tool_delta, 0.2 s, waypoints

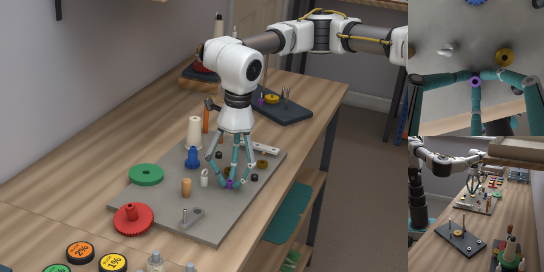R 102 713 1109, 0 100 0, 96 0 29, 15, tips 0 -14 199, 11 7 200, -12 8 200. Base. Camera 746, 3 47 88, 100 -6 0

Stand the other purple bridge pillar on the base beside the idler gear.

R500500500500500500485t500506498i490494496m509495497 B500500500
